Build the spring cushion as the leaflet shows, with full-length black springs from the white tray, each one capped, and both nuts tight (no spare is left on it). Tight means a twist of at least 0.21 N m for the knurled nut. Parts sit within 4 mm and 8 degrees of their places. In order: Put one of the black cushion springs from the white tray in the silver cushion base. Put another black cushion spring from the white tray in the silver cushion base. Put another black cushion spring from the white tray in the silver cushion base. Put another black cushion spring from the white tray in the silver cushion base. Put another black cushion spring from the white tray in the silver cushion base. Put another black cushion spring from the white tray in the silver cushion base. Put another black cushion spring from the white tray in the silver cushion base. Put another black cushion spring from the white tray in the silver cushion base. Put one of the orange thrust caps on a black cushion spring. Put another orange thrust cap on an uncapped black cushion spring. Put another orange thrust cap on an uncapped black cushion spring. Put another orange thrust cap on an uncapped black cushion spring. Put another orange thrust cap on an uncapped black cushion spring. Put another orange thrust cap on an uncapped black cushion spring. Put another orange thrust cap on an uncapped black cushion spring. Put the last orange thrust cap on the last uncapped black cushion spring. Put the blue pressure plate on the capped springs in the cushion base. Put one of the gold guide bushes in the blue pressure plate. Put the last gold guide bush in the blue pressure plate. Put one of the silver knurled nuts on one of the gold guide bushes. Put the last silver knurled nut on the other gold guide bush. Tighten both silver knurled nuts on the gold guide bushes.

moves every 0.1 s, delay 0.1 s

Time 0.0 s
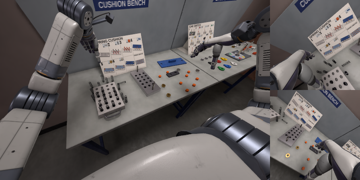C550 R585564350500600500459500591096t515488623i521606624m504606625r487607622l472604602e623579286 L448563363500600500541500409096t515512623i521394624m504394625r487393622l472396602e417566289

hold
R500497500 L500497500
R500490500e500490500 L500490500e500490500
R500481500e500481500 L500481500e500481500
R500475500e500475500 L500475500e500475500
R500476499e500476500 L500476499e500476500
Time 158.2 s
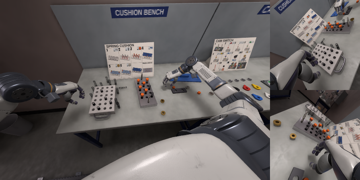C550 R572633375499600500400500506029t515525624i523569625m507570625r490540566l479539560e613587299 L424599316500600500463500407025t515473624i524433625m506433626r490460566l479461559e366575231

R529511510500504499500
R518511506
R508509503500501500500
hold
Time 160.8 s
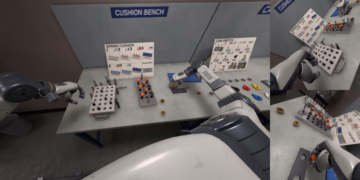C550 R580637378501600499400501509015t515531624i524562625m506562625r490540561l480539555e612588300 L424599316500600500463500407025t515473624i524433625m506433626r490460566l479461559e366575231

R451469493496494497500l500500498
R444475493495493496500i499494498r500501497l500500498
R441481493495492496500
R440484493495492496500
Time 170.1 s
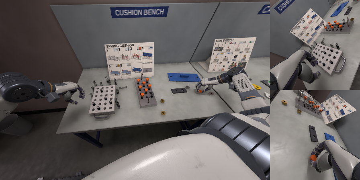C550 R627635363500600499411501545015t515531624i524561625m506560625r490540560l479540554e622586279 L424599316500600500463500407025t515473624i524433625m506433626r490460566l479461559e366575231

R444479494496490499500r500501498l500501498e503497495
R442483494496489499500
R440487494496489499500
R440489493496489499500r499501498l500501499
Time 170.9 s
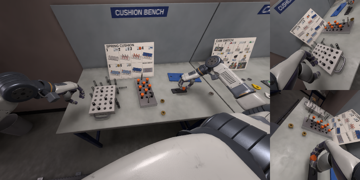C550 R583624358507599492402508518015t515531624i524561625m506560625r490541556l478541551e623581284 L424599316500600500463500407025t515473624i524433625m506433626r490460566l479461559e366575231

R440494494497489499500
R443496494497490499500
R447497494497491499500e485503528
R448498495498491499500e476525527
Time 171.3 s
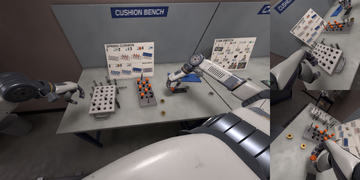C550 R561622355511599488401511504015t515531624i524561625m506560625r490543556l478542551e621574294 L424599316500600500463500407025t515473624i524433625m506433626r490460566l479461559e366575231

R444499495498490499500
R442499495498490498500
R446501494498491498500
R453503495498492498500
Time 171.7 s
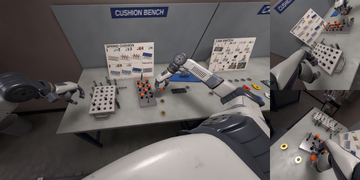C550 R541622353514598487401513491015t515531624i524561625m506560625r490543556l478542551e607588306 L424600316500600500463500407025t515473624i524433625m506433626r490460566l479461559e366575231

R466506496499494499500
R479506498499496500500
R491505499500498500500
hold
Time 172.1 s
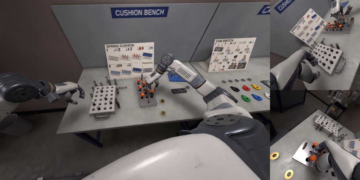C550 R529624352517598486402515484015t515531624i524561625m506560625r490543556l478542551e600593311 L424600316500600500463500407025t515473624i524433625m506433626r490460566l479461559e366575231

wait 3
R500500500
hold
hold
R500501500
R501502500
R502503499
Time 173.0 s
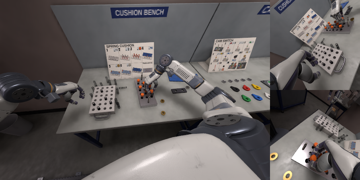C550 R529624352517598487403515483015t515531624i524561625m506560625r490543556l478542551e600593310 L424600316500600500463500407025t515473624i524433625m506433626r490460566l479461559e366575231

R503503498
R503503498
R504503498
R504503497m500494498
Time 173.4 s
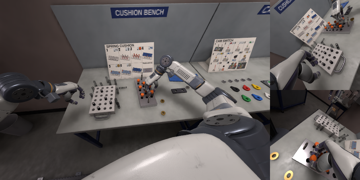C550 R530625351517598487403515483015t515531624i524561625m506560625r490543556l478542551e601593309 L424600316500600500463500407025t515473624i524433625m506433626r490460566l479461559e366575231

R504503497
R503503497501500501500
R502503499503500505500
R501504499506499508500
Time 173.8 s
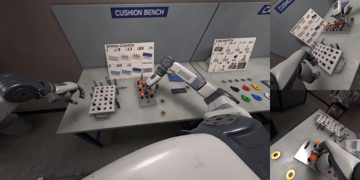C550 R531626350516598488402514483015t515531624i524561625m506561626r490543556l478542551e603592307 L424600316500600500463500407025t515473624i524433625m506433626r490460566l479461559e366575231

R501504499508499511500
R501505498508499510500
R502505499506500508500
R501504499504500505500
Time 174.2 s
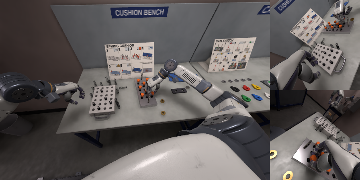C550 R531628350504600497401503483015t515531624i524561625m506561626r490543556l478542551e608592301 L424600316500600500463500407025t515473624i524433625m506433626r490460566l479461559e366575231

R501502500502500503500
hold
hold
hold
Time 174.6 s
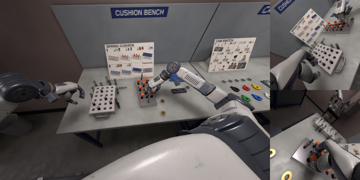C550 R531629350500600500401500483015t515531624i524561625m506561626r490543556l478542551e610592300 L424600316500600500463500407025t515473624i524433625m506433626r490460566l479461559e366575231

R500500500t500510497i499495498m500495498
R500499500t500503499i500498499m500498499
Rt500499500i500501500m500501500
Rt500497500i500504500m500503500
Rt500496500i500506500m500505500
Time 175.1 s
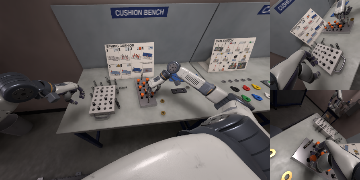C550 R531628350500600500401500483018t515529624i524562625m506562626r490543556l478542551e610591300 L424600316500600500463500407025t515473624i524433625m506433626r490460566l479461559e366575231

Rt500494500i500507500m500508500r500498504l500498503
Rt501496500i500504500m500506500r500499504l501497505
Rt501499500r500498507l500499503
R500496500l501499505
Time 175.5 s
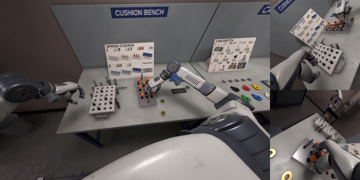C550 R531628350500600500401500483030t515524624i524569625m506569626r490542559l478540554e610591300 L424600316500600500463500407025t515473624i524433625m506433626r490460566l479461559e366575231

R500485500r500500503
R500474500r500500502l501499504
R500467500r500500502l500500502
R499470499
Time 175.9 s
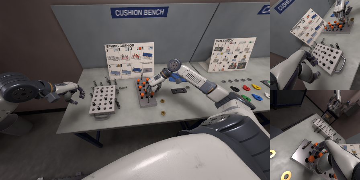C550 R531622350500600500401500483029t515525624i524569625m506570626r490541564l479539559e610589301 L424600316500600500463500407025t515473624i524433625m506433626r490460566l479461559e366575231

R500482500r500500502
hold
hold
R500500500
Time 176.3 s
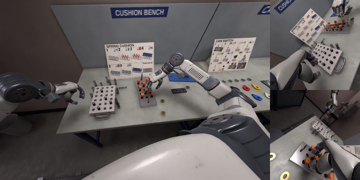C550 R531616350500600500401500483029t515525624i524569625m506570626r490541566l479539559e610587302 L424600316500600500463500407025t515473624i524433625m506433626r490460566l479461559e366575231

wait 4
R500499500
hold
hold
hold
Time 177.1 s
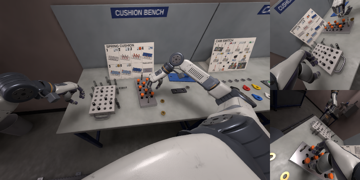C550 R531616350500600500401500483029t515525624i524569625m506570626r490541566l479539560e610587303 L424600316500600500463500407025t515473624i524433625m506433626r490460566l479461559e366575231

Rt500499500i500501500
Rt500493501i499509502m499493495
Rt499481502i496522502m499479480
Rt500471500i493530500m499477465
Rt500471498i493526497m500484459
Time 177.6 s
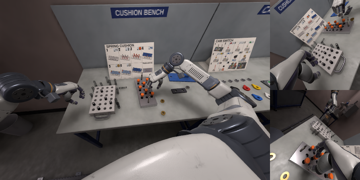C550 R531616350500600500401500483048t515507626i520591627m505549604r490541566l479539560e610587303 L424600316500600500463500407025t515473624i524433625m506433626r490460566l479461559e366575231

Ri497515497m501494474
Rt500491498i497505498
Rm501500494
hold
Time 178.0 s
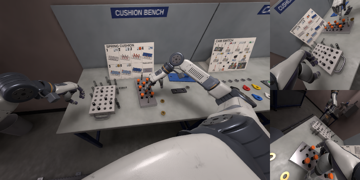C550 R531616350500600500401500483071t515488623i515605624m506543577r490541566l479539560e610587303 L424600316500600500463500407025t515473624i524433625m506433626r490460566l479461559e366575231

R501501501t500503501i499498501
R513503509503501501500i500498501
R528506519507502501500t500502501
R543508528510503502500
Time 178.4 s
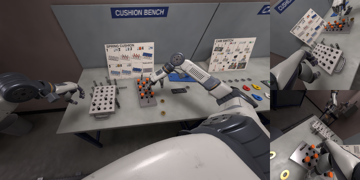C550 R535617353499600504401500485068t515490624i515603625m506544574r490541566l479539560e613586300 L424600316500600500463500407025t515473624i524433625m506433626r490460566l479461559e366575231

R549509532512503502500
R551510534513504502500
R551510535513504501500
R551510534513504501500
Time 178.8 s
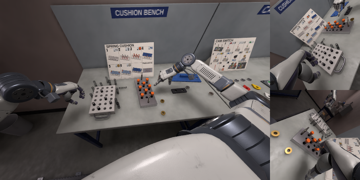C550 R554620366497598519401499489068t515490624i515603625m506544574r490541566l479539560e619582293 L424600316500600500463500407025t515473624i524433625m506433626r490460566l479461559e366575231

R551510535513504501500
R551511534513504500500
R552511535513504500500
R551511535513504500500
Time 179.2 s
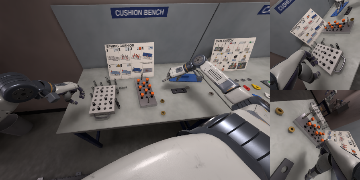C550 R574624380497593536400500494068t515490624i515603625m506544574r490541566l479539560e619585290 L424600316500600500463500407025t515473624i524433625m506433626r490460566l479461559e366575231

R551511535513504500500
R550511535514504500500
R551512535514504499500
R550512535513504499500
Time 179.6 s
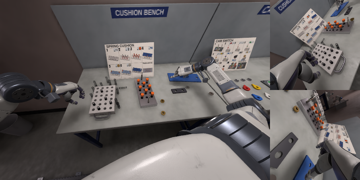C550 R593628394499586551400499499068t515490624i515603624m506544574r490541566l479539560e616590292 L424600316500600500463500407025t515473624i524433625m506433626r490460566l479461559e366575231

R551512535513504499500
R546511532512504499500
R540511528511503499500
R529508522508503499500
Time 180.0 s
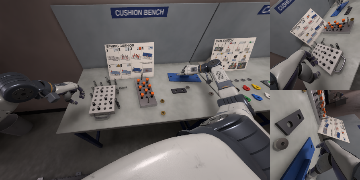C550 R611632406502577564400500504068t515490624i515603624m506544574r490541566l479539560e609590301 L424600316500600500463500407025t515473624i524433625m506433626r490460566l479461559e366575231

R519507515506502499500
R510504508
hold
hold
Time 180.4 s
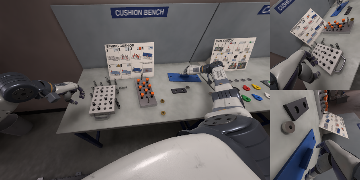C550 R617634410504573568400500505068t515490624i515603624m506544574r490541566l479539560e606589307 L424600316500600500463500407025t515473624i524433625m506433626r490460566l479461559e366575231

hold
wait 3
R500505501
R500511501
R499515501
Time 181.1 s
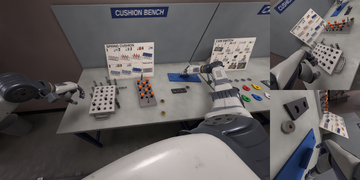C550 R617635410504573568400500505068t515490624i515603624m506544574r490541566l479539560e605589308 L424600316500600500463500407025t515473624i524433625m506433626r490460566l479461559e366575231

R499514501t500506501i500494501
R500510500t500512503i500488503m500500499r500500499l500500499
R500507500t500505500i500495500m500499500l501500500
R500504500t500499500i500499500
